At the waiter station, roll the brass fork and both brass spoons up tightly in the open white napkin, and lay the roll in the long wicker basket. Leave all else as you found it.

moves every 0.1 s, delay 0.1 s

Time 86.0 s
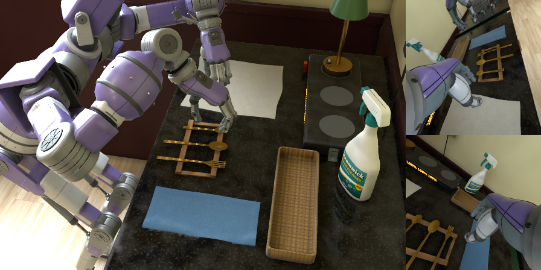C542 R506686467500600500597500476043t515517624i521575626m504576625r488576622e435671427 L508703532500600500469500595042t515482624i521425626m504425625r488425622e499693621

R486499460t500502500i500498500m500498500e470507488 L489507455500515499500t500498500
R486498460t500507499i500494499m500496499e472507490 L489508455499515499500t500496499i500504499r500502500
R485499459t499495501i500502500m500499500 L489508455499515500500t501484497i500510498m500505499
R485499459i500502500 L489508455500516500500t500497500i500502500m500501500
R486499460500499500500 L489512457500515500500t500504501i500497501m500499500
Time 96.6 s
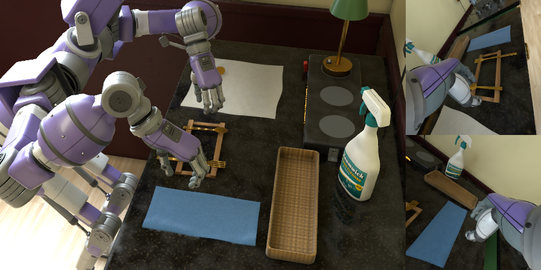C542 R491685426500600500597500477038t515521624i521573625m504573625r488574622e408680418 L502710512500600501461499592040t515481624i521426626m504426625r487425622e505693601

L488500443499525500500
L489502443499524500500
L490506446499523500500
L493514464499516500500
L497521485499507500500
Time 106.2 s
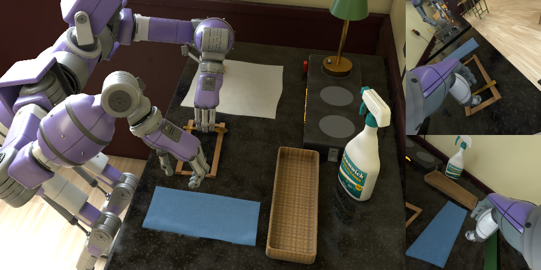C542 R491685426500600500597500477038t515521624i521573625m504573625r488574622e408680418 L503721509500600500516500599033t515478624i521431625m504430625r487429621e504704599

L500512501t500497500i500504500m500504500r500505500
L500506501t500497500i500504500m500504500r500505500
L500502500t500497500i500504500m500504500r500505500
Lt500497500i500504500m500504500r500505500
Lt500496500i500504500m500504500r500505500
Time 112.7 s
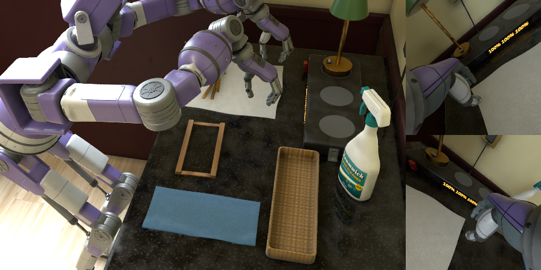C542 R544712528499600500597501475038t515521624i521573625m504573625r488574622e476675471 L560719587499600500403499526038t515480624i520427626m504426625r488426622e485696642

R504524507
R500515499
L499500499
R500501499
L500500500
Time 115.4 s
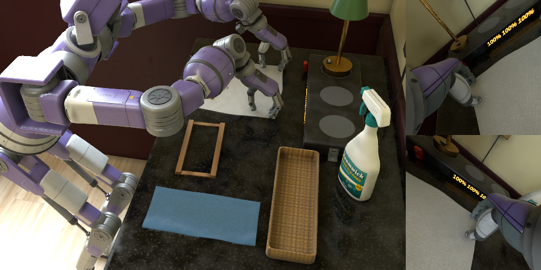C542 R546726532500600500597500477036t515521625i521572626m504572625r488573622e479684475 L559726588501600500402501522037t515479624i521427625m504428625r488427622e483699643

Rt500506500i500494500m500495500r500495500 Lt500495500i500505500m500505500r500506500
Rt500506500i500493500m500495500r500495500 Lt500495500i500505500m500505500r500506500
Rt500507500i500494500m500495500r500495500 Lt500494500i500505500m500505500r500506500
Rt500507499i500493500m500495500r500495500 Lt500493500i500505500m500505500r500506500
Rt500508499i500493500m500495500r500495500 Lt500493499i500505500m500505500r500506500
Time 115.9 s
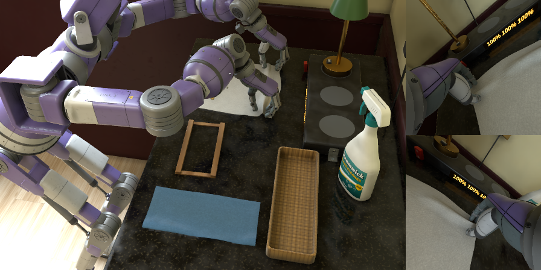C542 R546726532500600500597500477020t515527625i521562626m504564625r488564622e479684475 L559726588500600500402500522025t515476625i521436625m504436625r488437622e483699643

Rt500507499i500493499m500495499r500495500 Lt500492499i500505500m500505500r500506500
R501504500t500505500i500493500m500495500r500494500 Lt501492499i500505500m500505500r500506500
Rt500505500i500494500m500495500r500494500 L501503500i500505500m500505500r500506500
Rt500505500i500494499m500496500r500494500 Lt500495500i500505500m500505500r500506499
Rt500506499i500494498m500495500r500494500 L500504500t500495500i500505500m500505500r500506499
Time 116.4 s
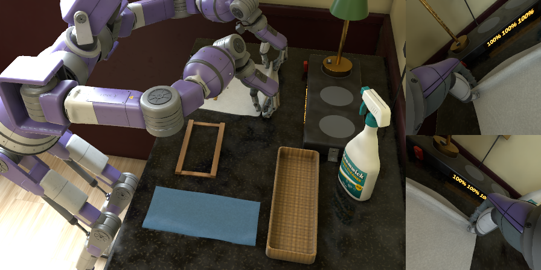C542 R546726532500600500597500477004t515535625i521552626m504556625r488556622e479684475 L559726587501600500402501522008t515467624i521444626m504444625r488447622e483699643

Rt500501499m500495500r500494500 Lt500495500i500505500m500505500
Rm500495500r500495500 Lt500494500i500505499m500505500
Rt500503500i499499500 L501505501t500493500i500505499m500505500
Rt502516495i499493497m500498498 Lt500492500i500504499
Rt503528488i498485493m500495496 L501504501t501489496i499505498m501503498
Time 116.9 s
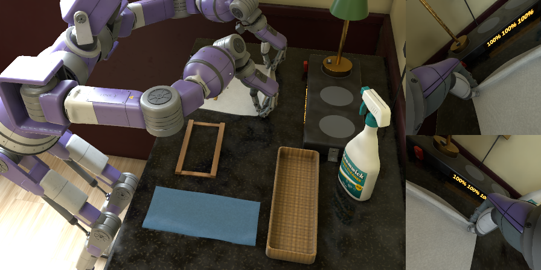C542 R546726532500600500597500477000t515536625i521550625m504549625r487548622e479684475 L559726587501600500402501522000t515464626i521450626m503451626r488453621e483699643

R501505500t505538481i497479489m501491494 Lt502475490i498514494m501507496
Lt504463482i497521490m502510495
Lt505459479i496522489m501510495
Li496521489
hold
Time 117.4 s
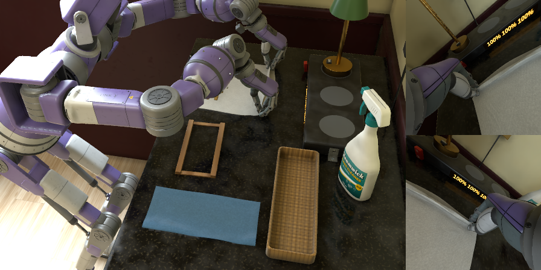C542 R546727532500600500597500477000t515539624i522550625m506549624r488547622e479684475 L559726587500600500402500522000t515463626i522451625m503455624r488453621e483699643

hold
Lt504461480
R499498500 L499498501
R494486500 L494487503
R487473501 L487474505
R480466503500499499500i496478489 L480466506500500500500
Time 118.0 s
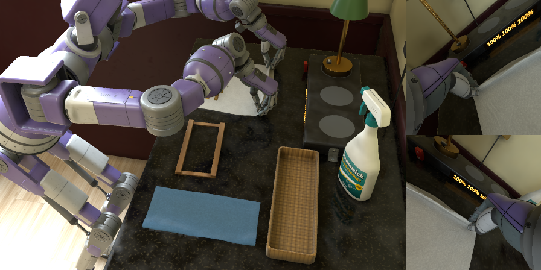C542 R545724532500600500597500477000t515539624i522550626m506549624r488547622e478682475 L558724588500600500402500522000t516462625i522450626m506454625r488453621e483698644

R476465505 L476465507500500501500
R474467505 L475467507
R472470505 L472470507
R468472506 L468472508
R466475508e492475498 L466475509
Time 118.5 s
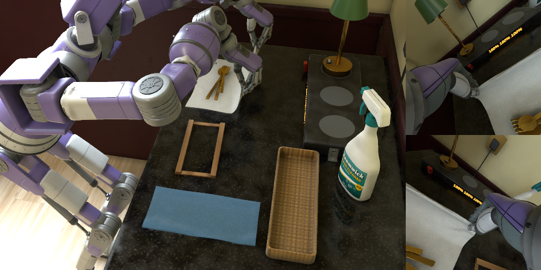C542 R532706535501600500597499478000t515539624i522550626m506549624r488547622e476672472 L545706591500600500402500522000t516462625i522450626m506454625r488453621e478692648

R465477508e490470500 L464476509
R471479506e489471500 L470478508
R481480503e490476501 L482480505
R492486501e494486501 L493486503
R498494500 L498494501
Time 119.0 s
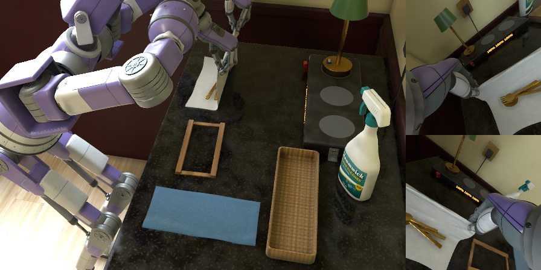C542 R516693538501600500597499478000t515539624i522550626m506549624r488547622e471658472 L529694595500600500402500522000t516462625i522450626m506454625r488453621e472688653

L500498501
hold
hold
hold
hold
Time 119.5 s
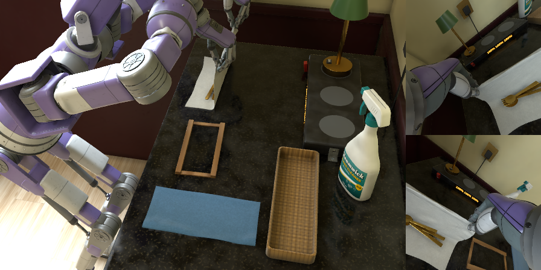C542 R515692538501600500597499478000t515539624i522550626m506549624r488547622e470657472 L528692595500600500402500522000t516462625i522450626m506454625r488453621e473687653

hold
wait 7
R494506501500500503500 L493506502501500502500
R485512503501500506500 L484512504501500505500
R478518505502500509500 L477517507502500508500
R474522506502500511500e501503499 L474521507503500510500
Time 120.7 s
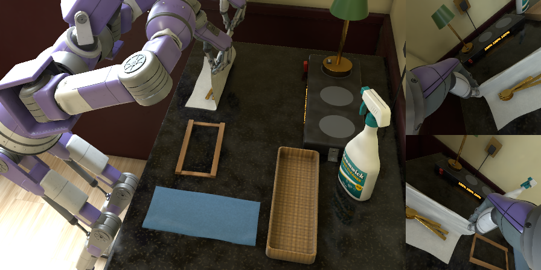C542 R511695539495600501597505478000t515539624i522550626m506549624r488547622e471658472 L524695596495600501403495522000t516462625i522450626m506454625r488453621e471688654

R473526506502500511500e499500497 L473525507503500511500
R475527505502500510500e502506498 L475526507502500511500
R476530505502500511500e505513498 L476529506502500510500
R477530506502500510500 L478530506502500509500
R478531505502500508500 L478531506502500508500m499510494
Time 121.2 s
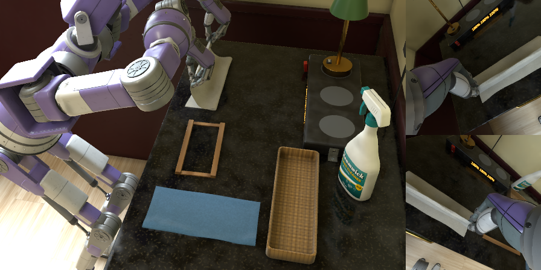C542 R496709543476597505594525478000t515539624i522550626m506549624r488547622e472661471 L509710600476597506405476521000t516462625i522450626m506454625r488453621e462688660

R479531505502500507500 L479530505501500507500
R483525504501500505500 L483524504501500505500
R489518502501500504500 L488517503501501504500
R495510501 L494509502
hold
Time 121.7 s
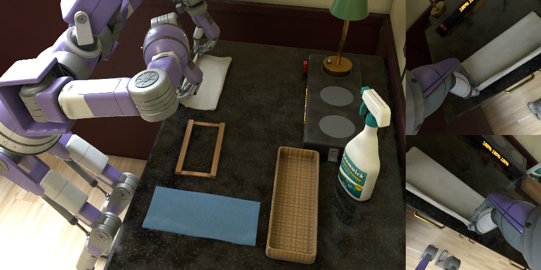C542 R487722545466594507591534479000t515539624i522550626m506549624r488547622e475669471 L499722602467594508409466521000t516461625i522450626m505454625r488453621e452687663

R499500500
hold
hold
R501499500t504534482i497478489
Rt503523489i498488494m499498498r499506500 L501499500t502474488i498513494m499501497r499494501
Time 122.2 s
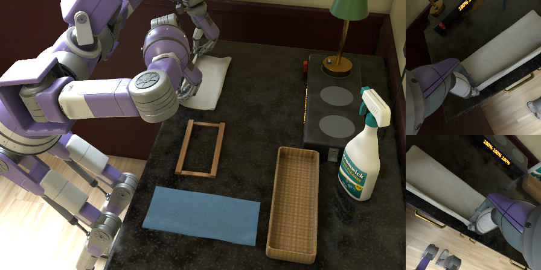C542 R486722545466594508591535479000t515539624i522551626m506549624r488547622e475669471 L499722602467594508409466521000t516461625i522450626m505454625r488453621e452687664

R500499500t501501497i499507499m498512500r500513501 Lt500498497i499494500m498484502r499483502
R500499500t500484500i499518500m499518501r499522500 L500498500t499516499i499481500m499473502r499479502
R500497500t500479501i499520500m499516501r500516500 L500497500t499521500i499480500m500478501r501486500
R500495500500500499500i500516500m500513501r501508499 L500496500500500499500i500483499r501492498
R499493500499500496500t500493500i500506499r501506499 L499493500499500496500t500507500i500494499r501494499
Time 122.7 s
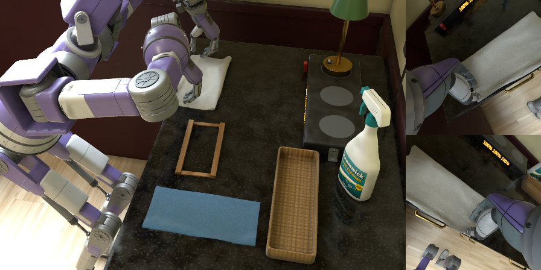C542 R487721545466594507591535479029t515525624i521569626m504567625r487568622e475669471 L500721602467594508409466521031t515476624i521431626m504429626r487432623e452687663

R500491500498501492500i500501500 L500491500498500492500
R506490499497501488500 L507491498497501488500
R515491497496501485500 L517492496496501485500
R526496495496501484500 L530496493496501485500
R533501494497501485500 L536501491496501486500
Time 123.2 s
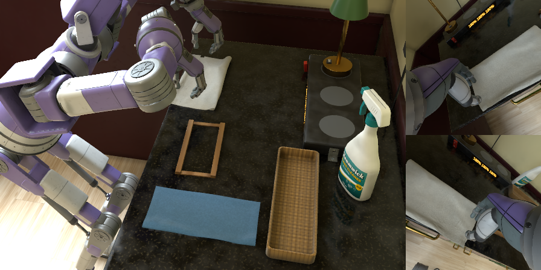C542 R492717544486599503596514476037t515521624i521572626m504573625r488573621e473663473 L506717601487599503404486523037t515479624i521427625m504427626r488427622e447685665

R526508496498501490500 L528508492497501489500
R513512498499500495500 L514512496498500494500
R505508499500500497500 L505509499
R501503499
hold
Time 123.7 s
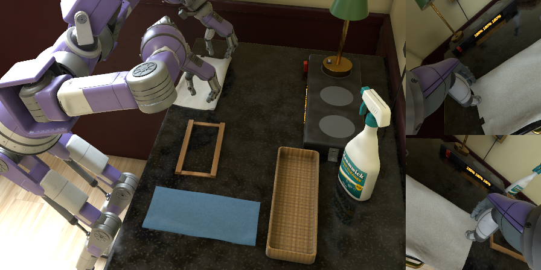C542 R502720542500600500597500475037t515521624i521572626m504573625r488573621e474664473 L516721598500600499403500525037t515479624i521427625m504427626r488427622e449686664

hold
R499507501499499500500 L498507501
R499514501 L496513501501499499500
R500514500500499501500 L497513501
R500510500 L499510500
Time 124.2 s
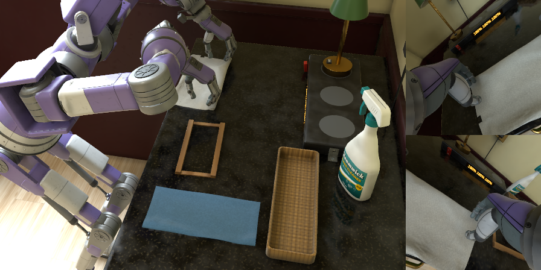C542 R502724542500600499597500476037t515521624i521572626m504573625r488573621e474666473 L515724598501600500403501524037t515479624i521427625m504427626r488427622e448686665

R500506500500500500500e500499500 L500507500
R500504500 L500504500
L500502500
hold
hold
R500502500t500504501i500495500m500495500r500496500 L500502500t500495500i500504500m500505500r500506500
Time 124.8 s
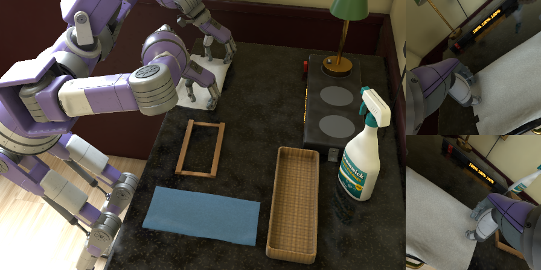C542 R502726542500600500597500476036t515521624i521572625m504573625r488573621e475667474 L515726598501600500403501524037t515479624i521427625m504428625r488427622e447685665

hold
R500503500t500504500i500494500m500495500r500496500 L500503500i500504500m500505500r500506500
Rt500506500i500494500m500495500r500496500 Lt500496500i500504500m500505500r500506500
Ri500494500m500495500r500496500 Lm500505500r500506500
Rt500505500i500494500m500495500r500496500 Lt500496500i500504500m500505500r500506500
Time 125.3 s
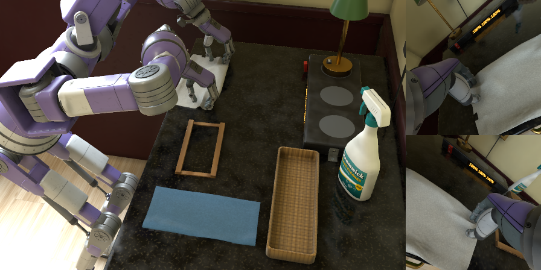C542 R502726542500600500597500476024t515526625i521565626m504565625r488567621e475667474 L515726598501600500403501524026t515475624i521433625m504435625r488436622e447685665

Rt500505500i500494500m500495500r500496500 Lt500496500i500504500m500505500r500506500
Rt500505500i500494500m500495500r500496500 Lt500496500i500504500m500505500r500506500
Rt500505500i500494500m500495500r500496500 Lt500496500i500504500m500505500r500506499
R500502500t500506500i500494500m500495500r500496500 Lt500495500i500504500m500505500r500506499
Rt500506500i500493500m500495500r500496500 Lt500495500i500504500m500505500r500505500
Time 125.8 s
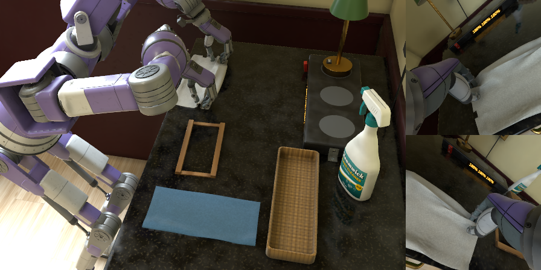C542 R502726542500600500597500476009t515532625i521556626m504557625r488561621e475667474 L515726598501600500403501524015t515470624i521439625m504443625r488445622e447685665

R500503500t500506500i500493499m500495500r500496500 Lt500495500i500504500m500505500r500504500
Rt500506499i500493498m500495500r500496500 Lt500495500i500504500m500505500r500505500
Rm500495500r500496500 Lt500495500i500504500m500505500
Rt500502499i500497499m500495500r500496500 Lt500494500i500504500m500505500
Rt500509497i499494498m500498499r500492500 Lt500493500i500505500m500505500
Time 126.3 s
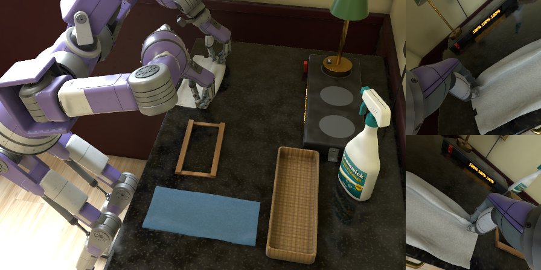C542 R502726542500600500597500476000t515536625i522551626m504550626r488554621e475667474 L515726598501600500403501524003t515465625i521445625m504450626r488452622e447685665

Rt502523492i498487495m500496497 L500503500t500498499i500505500
Rt504535484i497480491m500493495 Li500506499m500501499
Rt504537481i498478489m501491494 L500503501t500493498i500503499m500502499
Rt504537481 Lt501479494i499508496m500505497
Lt503467487i499514493m501509495
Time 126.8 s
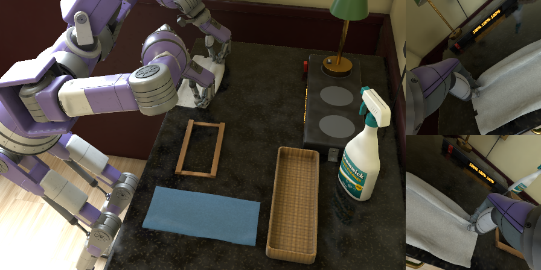C542 R502726542500600500597500476000t516538625i521551626m505549625r488547621e475667474 L515726598501600500403501524000t515465625i521449626m504451626r488453621e447685665

L500503500t504460481i498520490m502512494
hold
Li495520490
R501503499 Li496522490
hold
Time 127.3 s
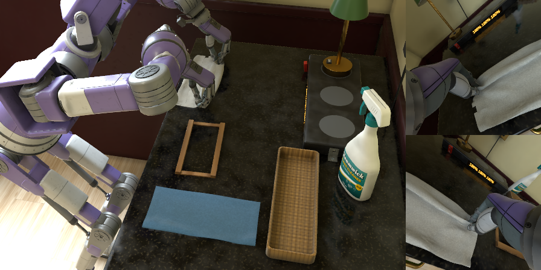C542 R502726542500600500597500476000t516538625i521551626m506550625r488547621e475667474 L515726598501600500403501524000t516460625i522447626m502454625r488453621e447685665

Li498523489
Lt504464481i498523489
hold
R501497499 L502497501
R502486497 L504486502
R507474496i498477489 L507475501500500501500
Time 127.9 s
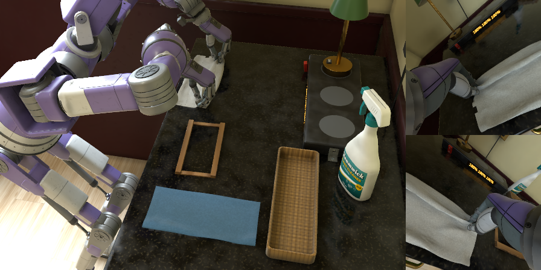C542 R502725542500600500597500476000t516538625i521551626m506550625r488547621e475666473 L516725598501600500403501524000t516460625i521447626m503454625r488453621e447685665

R512467495 L512468499500500501500
R516467494 L517466497
R520467494 L521466496
R523467493 L523468495
R524469493 L524470495
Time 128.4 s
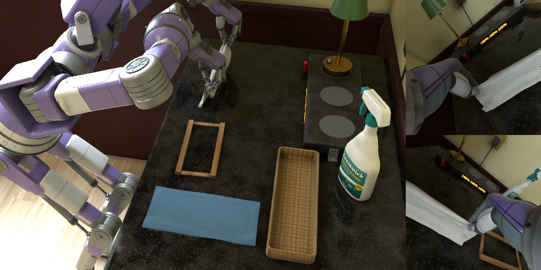C542 R510708539500600500597500476000t516538625i521551626m506550625r488547621e471660471 L524707597499600500403499524000t516460625i521447626m503454625r488453621e460689661

R526472493 L526472494
R529474493 L529475493e533496477
R526483493 L525484495
R517494495 L516495497
R502508499 L502508500
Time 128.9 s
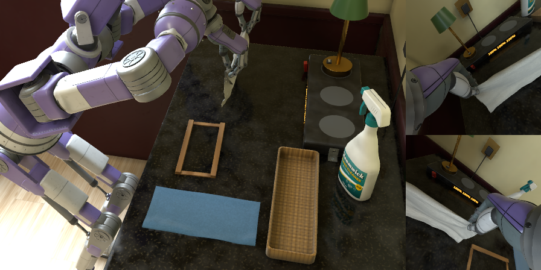C542 R524695536499600500597501476000t516538625i521551626m506550625r488547621e470656473 L538695593499600500403499524000t516460625i521447626m503454625r488453621e477689649

R486520503 L485519504
R475526505 L474526507
R471527506 L471528508
R471527506 L470528508
R472527506 L470527507
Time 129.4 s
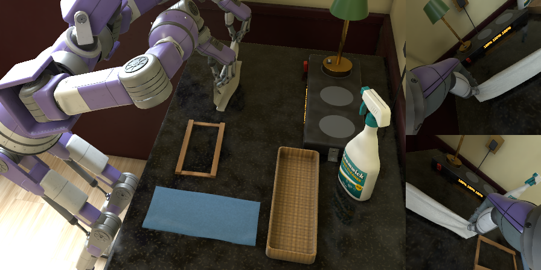C542 R514706539500600500597500476000t516538625i521551626m506550625r488547621e471659471 L528707596500600500403500523000t517460625i521447626m503454625r488453621e468691656

R475523505 L474523506
R481518504 L481517505
R492512501500500502500 L491512503500500502500
R503508498501500503500 L502508500501500504500
R512506496501500505500 L511507498501500505500
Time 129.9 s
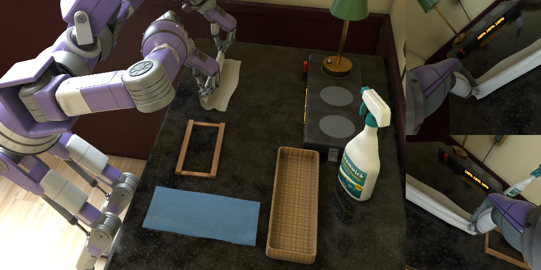C542 R505716541499600500597501476000t516538625i521551626m506550625r488547621e473662471 L519716598498600500403498523000t517460625i521447626m503454625r488453621e453687663

R517506495501500507500 L516507496502500506500
R518507495502500508500 L517507496502500508500
R519508495502500509500 L518507496502500510500
R519508495503500511500 L518508496503500511500
R518508495503500513500 L518508496503500512500
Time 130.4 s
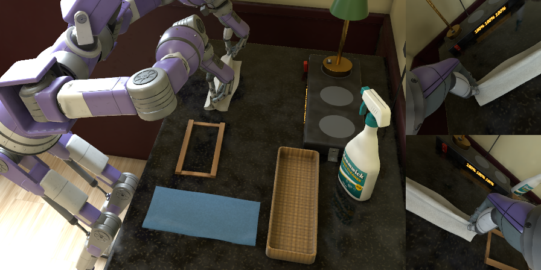C542 R514719539484599503596516477000t516538625i521551626m506550625r488547621e474667470 L528719596483598504404483523000t516460625i521447626m503454625r488453621e467693657

R517507495503500513500 L517508496503500513500
R517507496503500513500 L516507496504500513500e527504477
R514507496503500512500 L513506497504500511500e521500481
R510505497502500509500 L509504498503500508500
R505503498501500505500 L505502499501500505500
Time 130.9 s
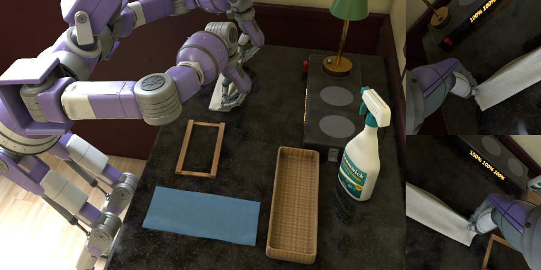C542 R521723537461592509589540478000t516539625i521551626m506550625r488547621e476673473 L535723594461591509411460521000t517459625i521446626m503454625r488453621e482697644

R502501499501500502500 L502501500t503464481
hold
hold
hold
hold
hold
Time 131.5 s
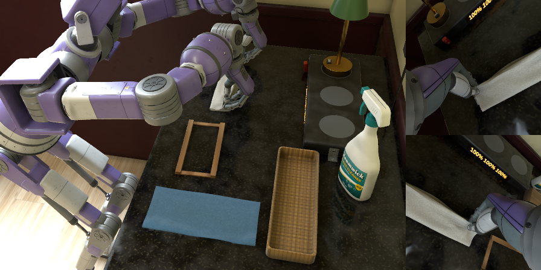C542 R522723537459590510588543479000t516539625i521551626m506550625r488547621e477675474 L536723594458590510412457521000t517459625i521446627m502454625r488453621e485697642

hold
hold
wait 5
R500499500 L500499500
R499498500t503528487i498484493m498495497r499505501 L499498500t502472486i498518492m502504496r499495501
R499497500t500504497i500504500m498511501r499519502 L499497500t500497497i500495500m500488501r498482503
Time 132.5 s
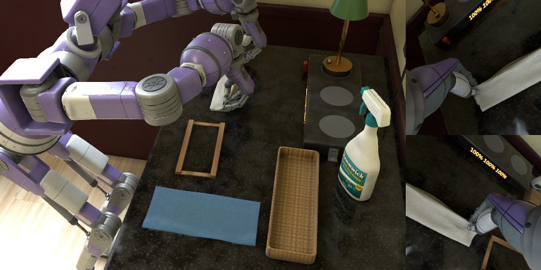C542 R522723537459591510588543479000t516539625i521551626m506550625r488547621e477675474 L536723594458590510412457521000t517459625i521446627m502454625r488453621e485697642

R499497500t499479500i499522500m498523501r499529501 L499497501t498523500i500478499m500469502r499474501
R499497500t499471501i497530501m499527501r500528500 L498497501t498531501i500476499m500473501r500473500
R498497501t499473501i498521499r501516498 L498497500t498529501i500479499m502483499r502484498
R498496501t500488500i498511499m500510500 L498496500t500512499i500491499m502490498r501491498
R498495501t500497500 L498495500500500499500m501494499
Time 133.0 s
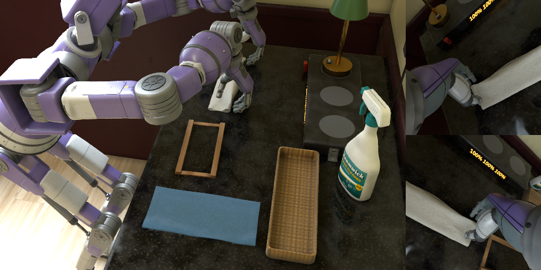C542 R521722537459591510588542479047t515515625i522578627m504577626r487580622e477674474 L535722594458590510412457521046t515485625i521421626m503425626r487422623e484696642

R498493501499500497500r500501500 L498493500500500496500
R498491501498500493500t500501500 L498491500499500493500
R497489500497500489500e494485494 L497489501497500490500
R496488501497500487500 L496488501496500487500
R494491502497500486500 L493491502497500486500
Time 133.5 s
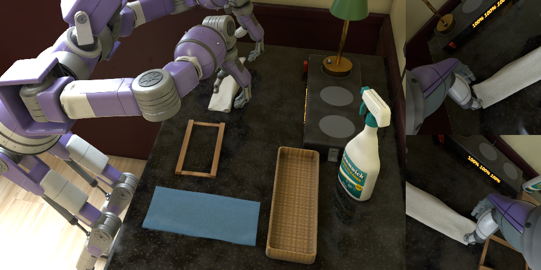C542 R520717537468594507592533478053t515513625i521581626m504581626r487581621e475669473 L534717594468594508408467522053t515487624i521419625m504419625r487418621e481695646

R491495503497500486500 L491494502497500485500
R490498503497500486500 L490498501496500486500
R490499504497500487500 L489499501496500487500
R492501504497500490500 L491501501497500490500
R495503503498500493500 L494502501498500493500
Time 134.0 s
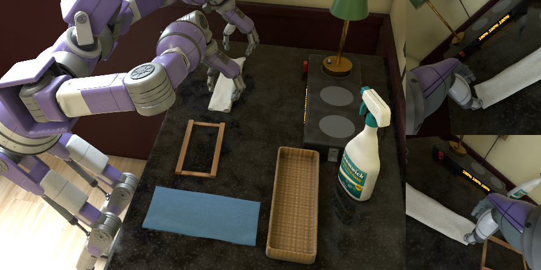C542 R517715538494600502597506476053t515513625i521581626m504581626r487581621e473664471 L530715595494600502403494523054t515487624i521419625m504419625r487418621e468693656

R498502501
L499501500
L500501500500500500500
hold
R500502500 L500502500
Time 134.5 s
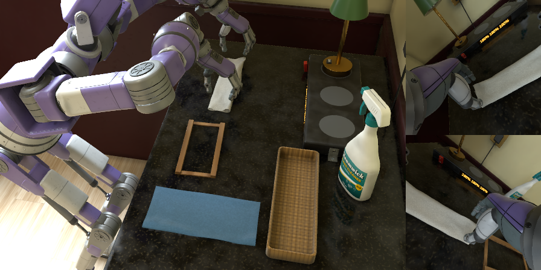C542 R516715539500600500597500476053t515513625i521581626m504581626r487581621e473663471 L529715595501600500403501523054t515487624i521419625m504419625r487418621e463692659

R499513498 L500512498
R499523497500499500500 L499522497
R499521498 L499521498
R499514500 L500515500
R500510500 L500510501
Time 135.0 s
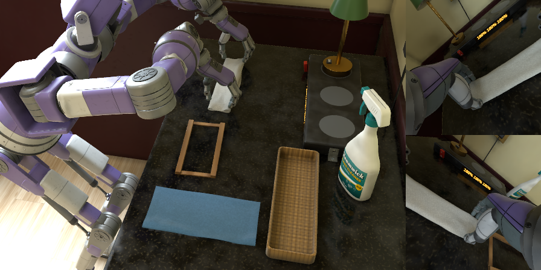C542 R515723538500600500597500477053t515513625i521581626m504581626r487581621e474667470 L529723594501600500403501523054t515487624i521419625m504419625r487418621e462693659

R500508500 L500507500
R500506500 L500506500
R500504500 L500505500
Rm500501500
R500502500m500501500 L500502500500500501500t500500501m500500501
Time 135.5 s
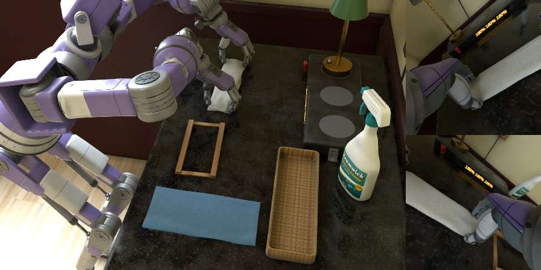C542 R515726538500600500597500477053t515513625i521581626m504580625r487581621e474669470 L529726594501600500403501523053t515487624i521419625m504419625r487418621e461693660

hold
hold
R500502500t500505500i500495500m500496501r500495500 Lt500495500i500505500m500504501r500505500
R500503500
Rt500505499i500495499m500495500r500495500 L500503500i500505500m500505500r500505500
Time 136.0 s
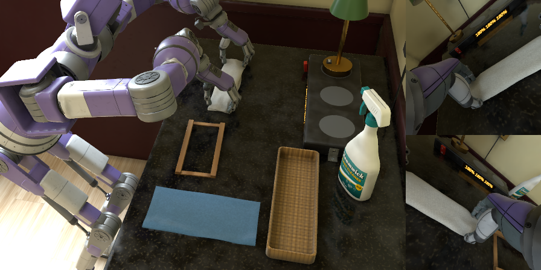C542 R515726538501600500597499477049t515515625i521578626m504579625r487579622e474669470 L529726594501600500403501523049t515485625i521421625m504421625r487421621e461693660

Rt500505500i500494500m500495500r500495500 L499504500t500496500i500505500m500505500r500505500
Ri500495500m500495500r500495500 Lt500496500i500505500m500505500r500505500
Rt500504500i500495500r500495500 Lt500496500i500505500m500504500r500505500
R500504500t500505500i500494500m500496501r500495500 Lt500495500i500505500m500504501r500505500
Rt500505500i500494500m500496501r500495500 L501503500t500495500i500505500m500504501r500504500
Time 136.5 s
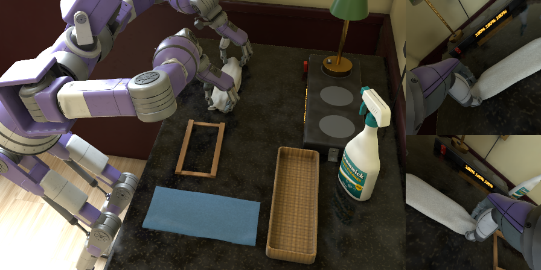C542 R515726538500600500597500477037t515520625i521571625m504572625r487571622e474669470 L529726594501600500403501523038t515482625i521429625m504428625r487429621e461693660

Ri500494500m500496501r500495500 Lt500494499i500505500m500504500r500504500
R501503500t500506500i500494500m500496501r500495500 Lt500494499i500505500m500504500r500504500
Rt500507499i500494499m500496500r500495500 Lt500495500i500505500m500504500r500504500
Rt500507499i500494499m500495500r500495500 Lt500496500i500505500m500504500r500504500
Rt500507500i500494500m500496501r500495500 L499504500t500496500i500505500m500504500r500504500
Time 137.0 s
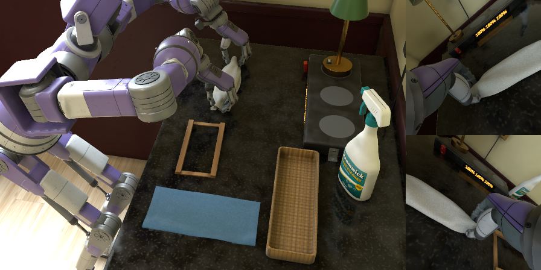C542 R515726538500600500597500477023t515525625i521562625m504564625r487563622e474669470 L529726594501600500403501523024t515474624i521436625m504435625r487435621e461693660

Rm500496501r500495500 Lt500495500i500505500m500504501r500504500
Rt500506500i500495500m500496501r500495500 Li500505500m500504501r500504500
R500504500t500508499i500494499m500495500r500495500 L500504501t500495500i500506500m500504501r500504500
Rt500508499i500494499m500495500r500495500 Lt499495500i500506500m500504500r500505500
Rt500509499i500494500m500495500r500495500 Lt499495500i500506500m500504500r500505500
